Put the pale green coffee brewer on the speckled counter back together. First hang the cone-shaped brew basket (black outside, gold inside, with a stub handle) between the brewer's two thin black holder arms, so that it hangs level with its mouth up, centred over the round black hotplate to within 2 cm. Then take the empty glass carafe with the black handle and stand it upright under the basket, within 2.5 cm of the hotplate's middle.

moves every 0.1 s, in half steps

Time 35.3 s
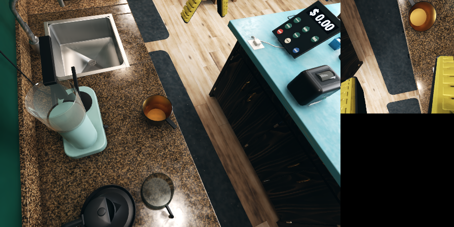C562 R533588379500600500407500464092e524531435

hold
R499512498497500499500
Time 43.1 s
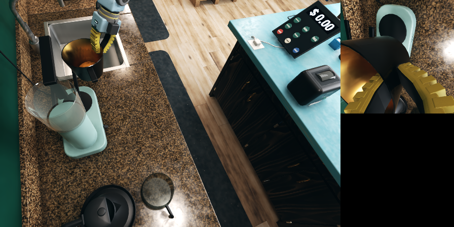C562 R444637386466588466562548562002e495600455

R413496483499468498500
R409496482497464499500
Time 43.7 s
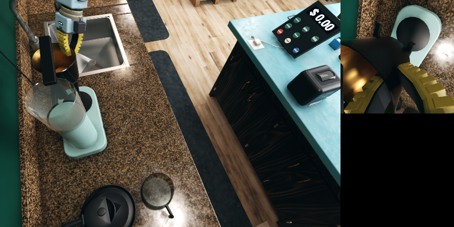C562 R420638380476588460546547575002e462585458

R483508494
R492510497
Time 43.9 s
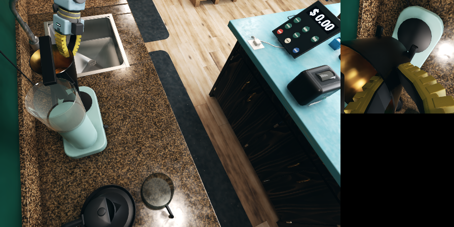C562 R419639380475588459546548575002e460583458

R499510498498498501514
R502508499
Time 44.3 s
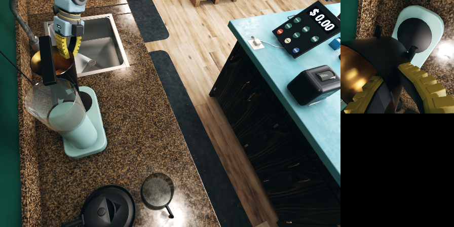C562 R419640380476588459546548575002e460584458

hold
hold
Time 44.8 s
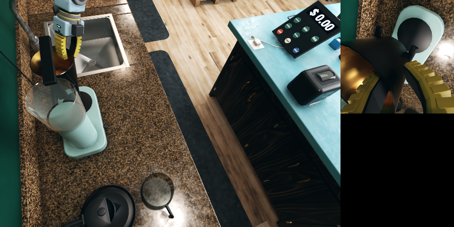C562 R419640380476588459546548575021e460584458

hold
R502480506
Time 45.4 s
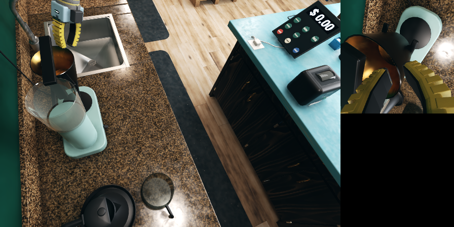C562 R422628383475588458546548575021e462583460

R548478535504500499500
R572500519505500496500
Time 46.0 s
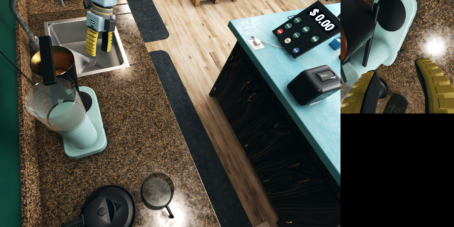C562 R450635380480591464547541578053e483591456

R577572461514482499500e510490472
R560584472516474498500e496490474
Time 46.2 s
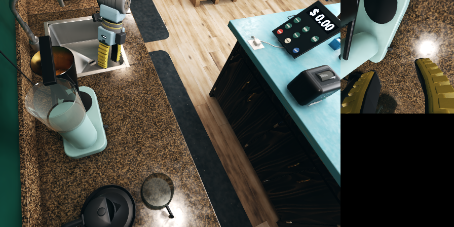C562 R458644376483593469541536584053e484590452

R552588479514466497500e490494474
R549584489510470498500e501502480
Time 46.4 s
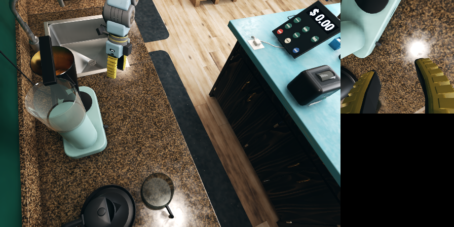C562 R463654374487595472530530590053e483589449

R563566490505482496500e520514486
R571552493502492495500e533524491
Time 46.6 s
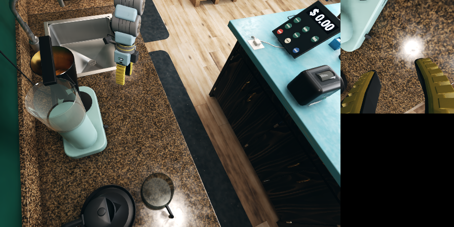C562 R471661373490596473526528592053e485590447

R560534493500498496500e533520496
R541520494
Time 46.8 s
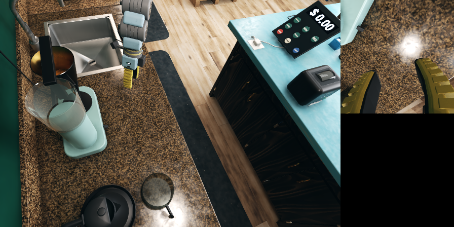C562 R477664373492596473526528592053e489592446

R516510498
R504504500499498498500
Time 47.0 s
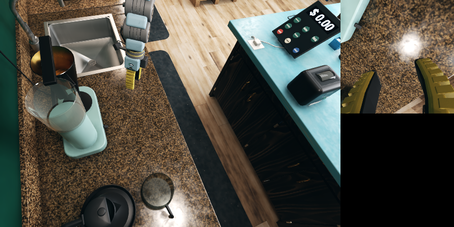C562 R478665372492596473526528592053e490593446

hold
R500500500
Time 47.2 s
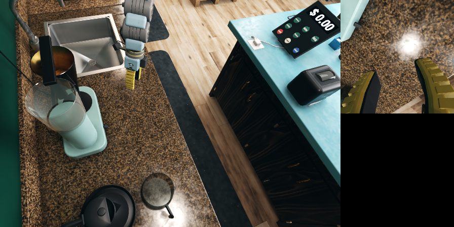C562 R478665372493596473525528593053e490593446

B502500500
B508500500
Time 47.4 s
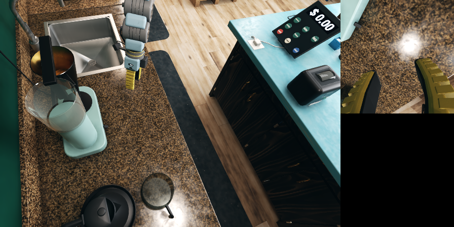C562 R478665372493596473525528593053e490593446

B518500500
B528499500
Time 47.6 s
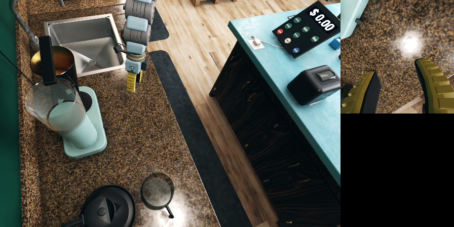C562 R479665369493596473525528593053e491593443

B538499500
B546500499
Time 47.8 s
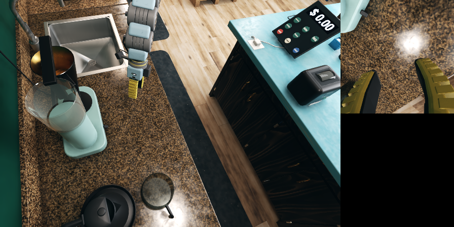C562 R483665359493596473526528593053e494593435

B553499499
B559499499
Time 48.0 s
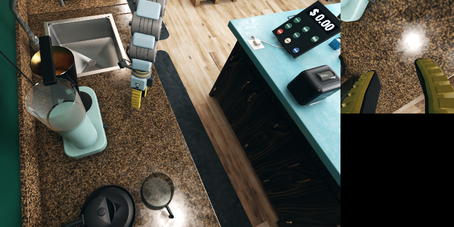C562 R485665351493596473526528593053e498593425

B563499500
B566499500
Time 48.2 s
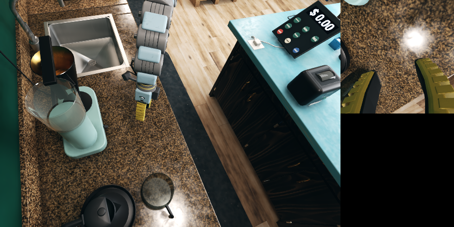C562 R491665334493596473526528593053e502593411

B567500499
B567499499
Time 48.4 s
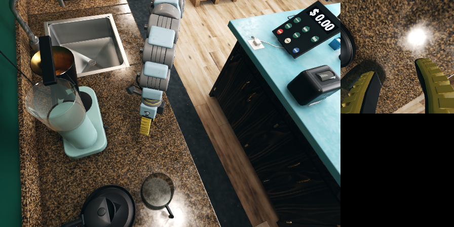C562 R497665320493596473526528592053e508593398

B565499500
B562500500
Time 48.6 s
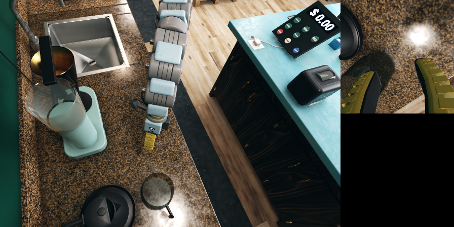C562 R500664310492596473526528592053e512593384

B558499499
B552499499
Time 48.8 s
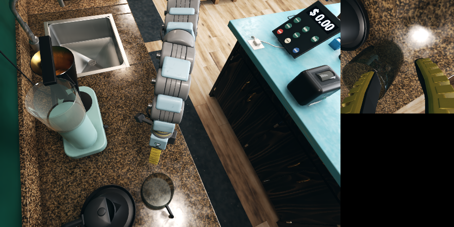C562 R505665295492596473526528592053e517593372

B544500500
B535500500
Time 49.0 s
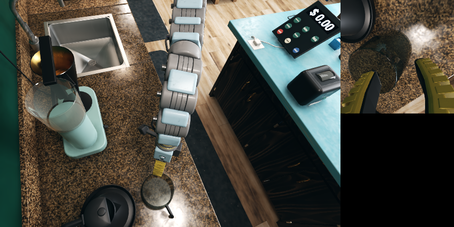C562 R508665288493596473526528592053e520593362

B526499500
B517499500
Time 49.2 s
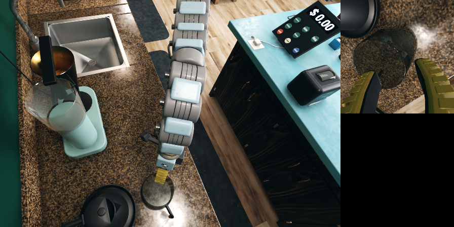C562 R510664282492596473526528592053e522593356

B508500500
hold
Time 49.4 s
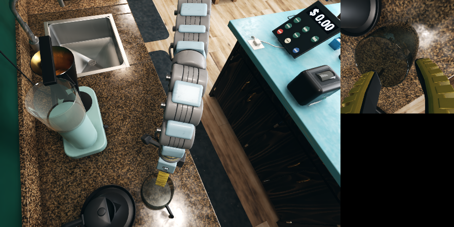C562 R511665281493596473526528592053e523593354

hold
hold
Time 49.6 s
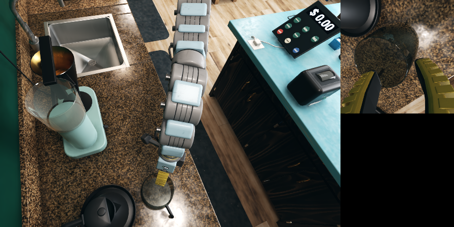C562 R510665281492596473526528592053e523593354

hold
R500532504500496500500
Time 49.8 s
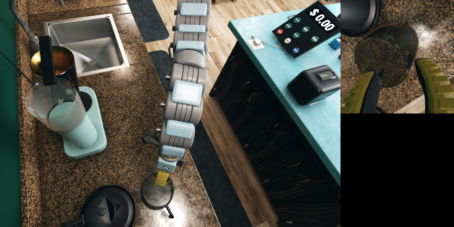C562 R510665281493596473526528592053e523593355

R500564506500492500500
R501576508
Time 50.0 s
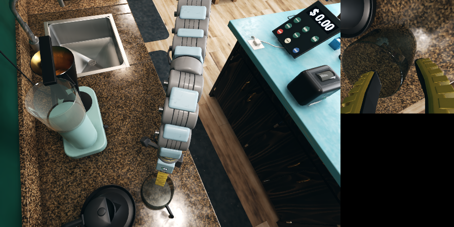C562 R510672282494596473523527593053e523596354

R501566502500496500500
R500552500
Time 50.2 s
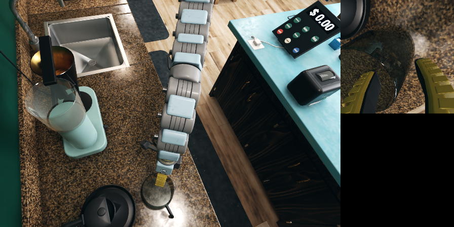C562 R510681282494596474522527594053e523599353

R500536500
R500520500
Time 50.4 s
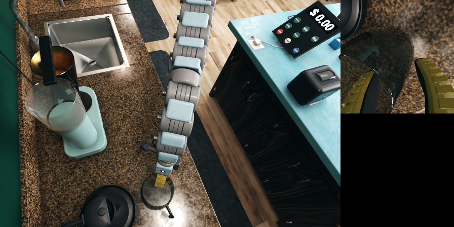C562 R510684282494596474522527594053e524602352

hold
hold
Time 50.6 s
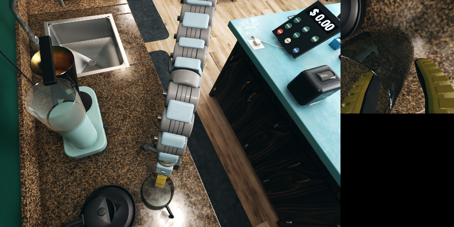C562 R511684282494596473522527594053e524602352

R498500501500502500460
R500500500500500500460
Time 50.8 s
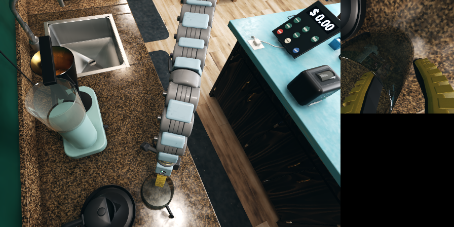C562 R511684282494596473522527594042e524602352

R500500500500500500460
R498498501500500500467
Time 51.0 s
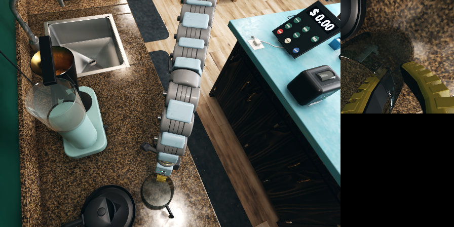C562 R510684282494596473522527594004e524602352

hold
hold
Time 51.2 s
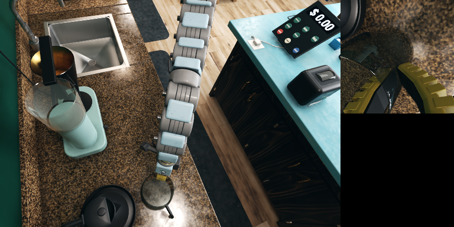C562 R510684282494596474522527594002e524602352

hold
hold
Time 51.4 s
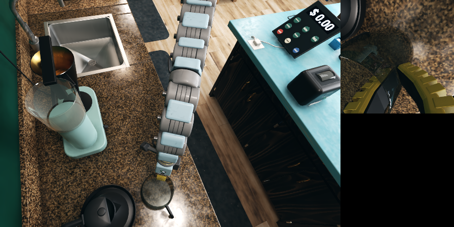C562 R510684282494596474522527594002e524602352

R504488499498504501500e500492506
R509476496496510501500e506496510
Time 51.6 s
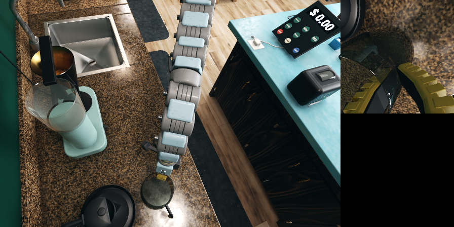C562 R511683283493596474524527593002e524601352

R519472493496520501500e521504509
R526478494498530501500
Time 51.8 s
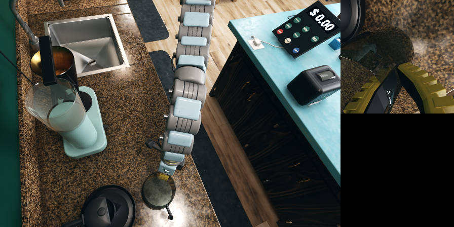C562 R514680282490596474533528590002e526601353

R529478493498538501500
R528480495498544501500
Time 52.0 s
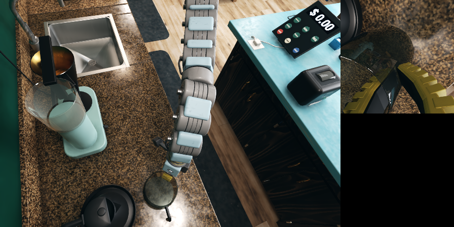C562 R517678281487596476546528584002e531603353

R529488502498548501500
R526488505498548501500
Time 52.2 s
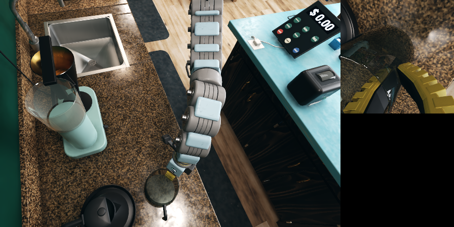C562 R520677282483596479561527574002e537606352

R519488510498548501500
R509492518498550501500
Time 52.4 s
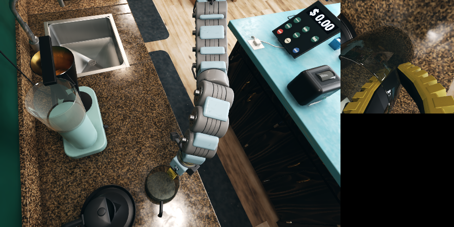C562 R521676284479596482574527561002e542607351

R500494532499550503500
R487492542499548503500
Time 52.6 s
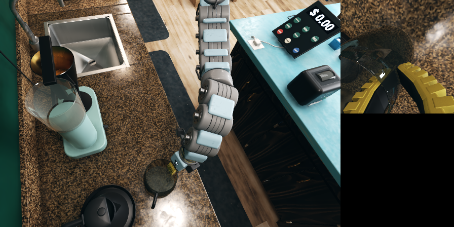C562 R521675288476596486584527546002e546610352

R474492560499546503500
R459494575501544502500
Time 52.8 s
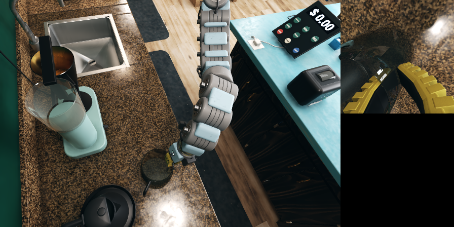C562 R518674295474596490591527530002e548614356

R450496585501536502500
R444498587501528502500
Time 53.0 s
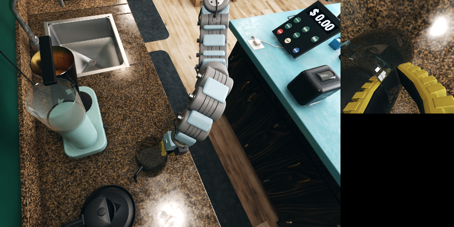C562 R512673304474596493594527518002e548619361

R440498593503520503500e498534550
R438498594503512503500e502522549
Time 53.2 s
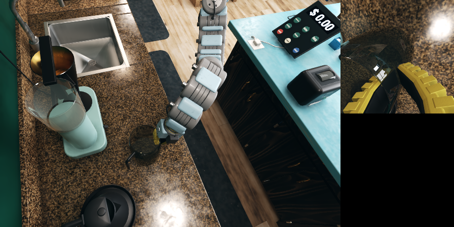C562 R506673315473596495595528512002e547623366

R436496594503508501500e504514548
R438498598e507506545
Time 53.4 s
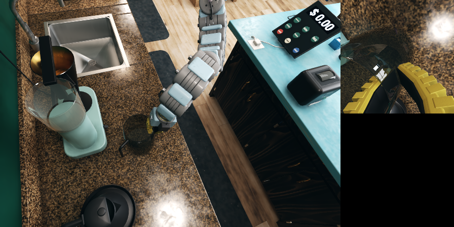C562 R501673323473596495596527510002e548625372

R435498597e508500542
R434496599e506490536
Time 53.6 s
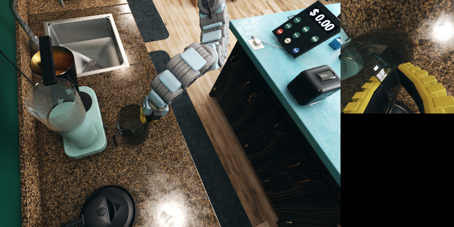C562 R494672333473596495596527510002e549625376

R432496600e503482533
R433494598e495478530
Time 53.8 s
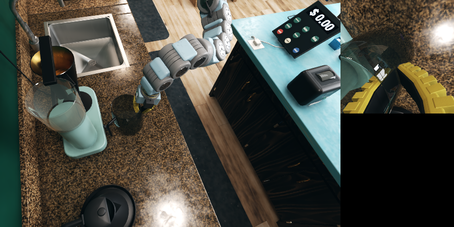C562 R485672347473596495596527510002e549623380

R433494596e486484529
R435496595e474498527
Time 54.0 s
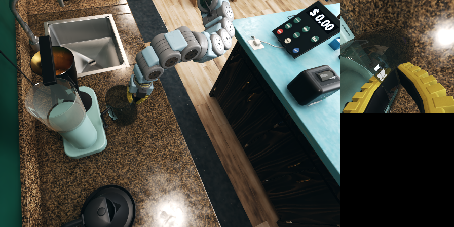C562 R478672358474596496596527510002e547621383

R434494589e465508527
R440496582e465512527
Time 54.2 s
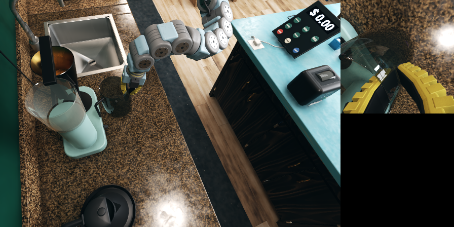C562 R471672367473596496596527510002e542622386

R452498569e468510523
R460496557e474500517
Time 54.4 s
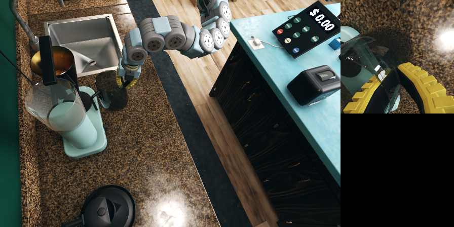C562 R466672375473596496596527510002e538623389

R468496543e483494511
R478496530e490492506
